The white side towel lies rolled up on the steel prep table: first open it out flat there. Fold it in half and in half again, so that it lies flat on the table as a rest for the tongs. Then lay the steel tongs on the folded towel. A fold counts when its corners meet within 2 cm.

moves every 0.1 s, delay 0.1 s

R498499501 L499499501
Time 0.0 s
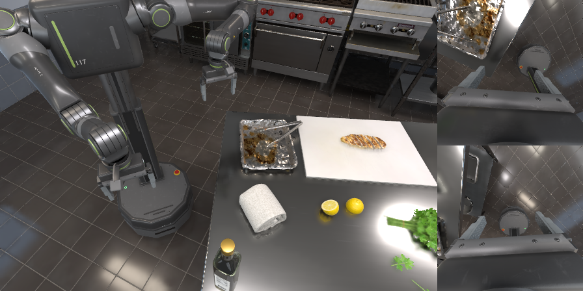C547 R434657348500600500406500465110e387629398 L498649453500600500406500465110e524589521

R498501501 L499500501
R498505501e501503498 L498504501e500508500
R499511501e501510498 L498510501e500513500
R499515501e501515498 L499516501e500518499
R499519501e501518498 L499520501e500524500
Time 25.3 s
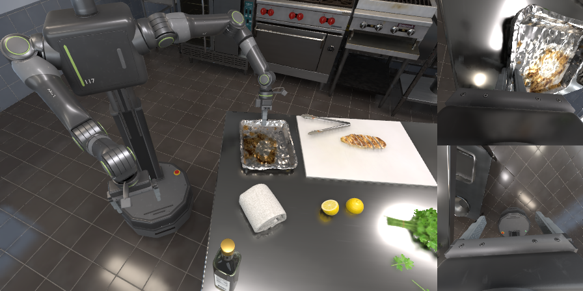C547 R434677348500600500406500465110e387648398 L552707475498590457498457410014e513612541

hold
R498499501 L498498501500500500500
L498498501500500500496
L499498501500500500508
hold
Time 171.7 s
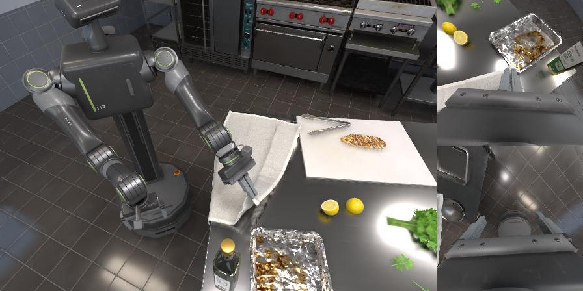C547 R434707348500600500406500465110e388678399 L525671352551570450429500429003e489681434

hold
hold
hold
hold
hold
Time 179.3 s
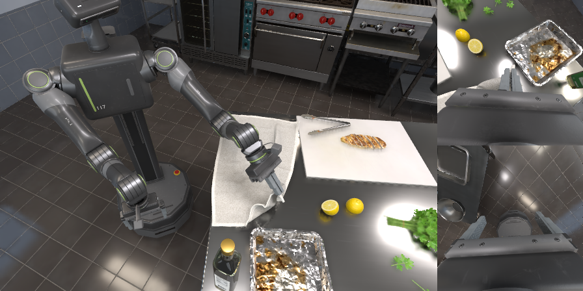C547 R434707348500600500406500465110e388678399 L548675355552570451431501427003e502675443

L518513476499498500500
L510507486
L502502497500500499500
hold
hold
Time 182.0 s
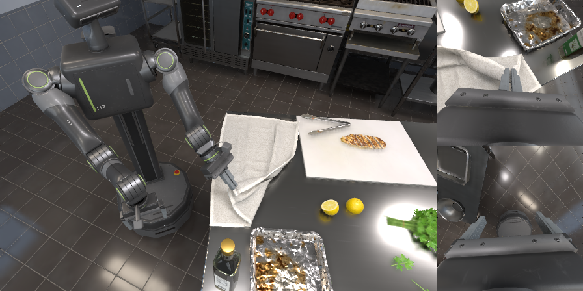C547 R434707348500600500406500465110e388678399 L511682367554574461441500419003e476694439

hold
hold
L498499501
hold
hold
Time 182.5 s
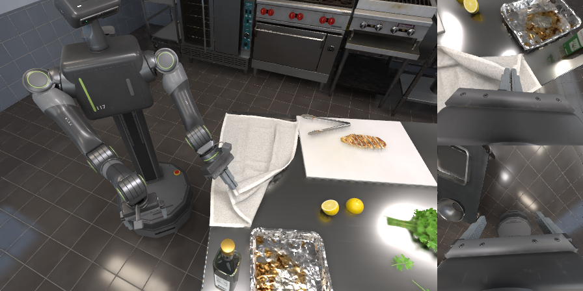C547 R434707348500600500406500465110e388678399 L511682367554574461441500419003e476694439

hold
hold
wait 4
L489507510
L480516520
L479520522
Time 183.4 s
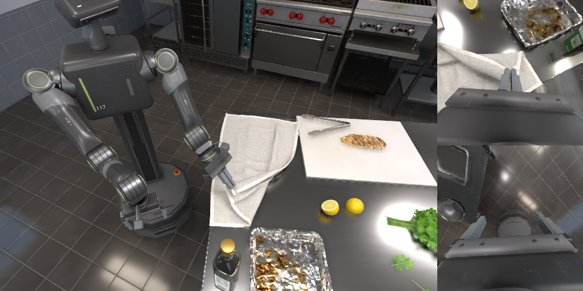C547 R434707348500600500406500465110e388678399 L508685370554574461441500419003e474696440

L481521520500500500500
L485523516
L487524513
L488524511
L489522510500500500527
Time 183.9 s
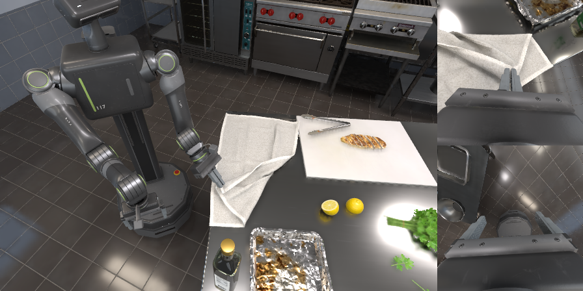C547 R434707348500600500406500465110e388678399 L500697379554574460441500419003e460707451

L493513507
L497504503
hold
hold
hold
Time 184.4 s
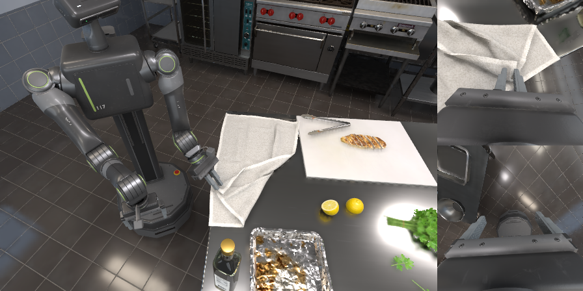C547 R434707348500600500406500465110e388678399 L498703381554574460441500419022e454710456

hold
hold
L499497501
L498486501
L497473502
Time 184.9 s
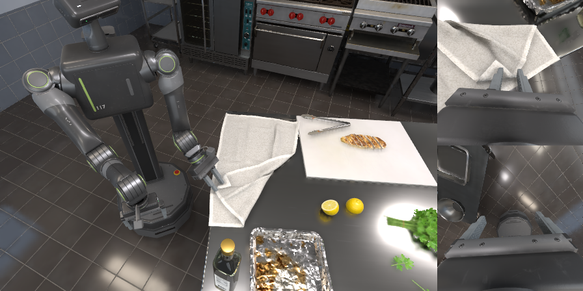C547 R434707348500600500406500465110e388678399 L498702381554575461441500419030e454710456

L497468503
L497470503
L497481502
hold
L499499501
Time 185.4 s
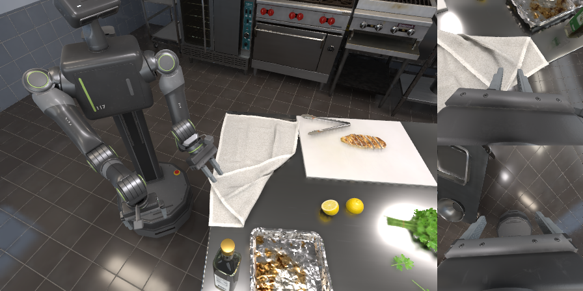C547 R434707348500600500406500465110e388678399 L497689382554574460441500419030e459705448

hold
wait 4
R498496501 L499496501
R498491501e500490497 L499491501e501492499
R499485501e499483498 L498484501e500485500
R499480501e500478497 L498479501e500480500
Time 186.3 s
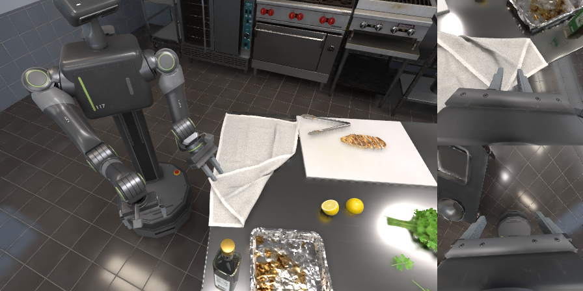C547 R434704348500600500406500465110e388677399 L497686382554574460441500419030e459704448

R498476501e500477497 L498476501e502478497
R498474501e500476496 L499474500e503477496
R499477501e500477497 L499477500e502478498
R499480501e500478497 L499479501e501479500
R498480501e499478497 L499479501e500480500
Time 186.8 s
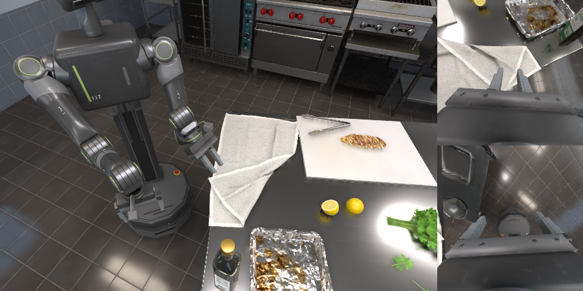C547 R434692348500600500406500465110e388665398 L497674382554574460441500419030e460692447

R498479501e499478497 L498479501e500479500
R498478501e500477497 L498479501e500479499
R499479501e500477497 L499478501e501479499
R499479501e500477497 L499478501e501479499
R499480501e499478497 L499480500e500480500
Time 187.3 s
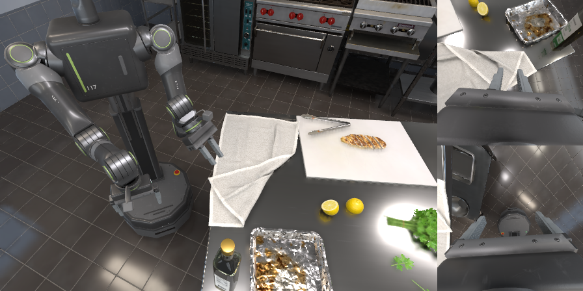C547 R434680348500600500406500465110e388654398 L497662382554574460441500419030e460681447

R498479501e499478497 L498479500e500480499
R498479501e499478497 L498479501e500480499
R498480501e499478497 L498479501e501480500
R498480501e499478497 L499479501e501479500
R498482501e499478498 L499481501e500480501
